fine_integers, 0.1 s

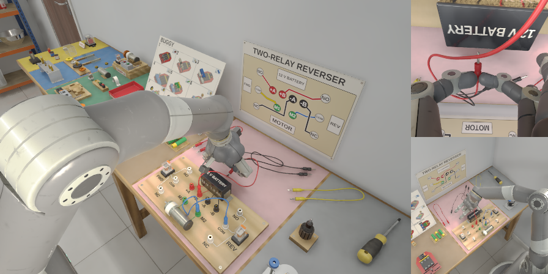R 673 -35 914, 33 -1 -94, 5 100 0, 1, tips 0 -16 158, 30 97 175, 0 9 160, -30 96 175. Base. Camera 212 -388 1553, 52 54 -66, 70 -72 -3
67336,-3544,91373,664,28001,-53,114,0,-1558,15784,3034,9723,17512,0,886,16046,-3034,9605,17532,0,0,0

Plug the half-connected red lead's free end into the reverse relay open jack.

66675,-3518,90663,662,27966,-67,0,0,-1152,15556,3034,9486,17591,0,173,15608,-3034,9501,17637,9,-1,-1
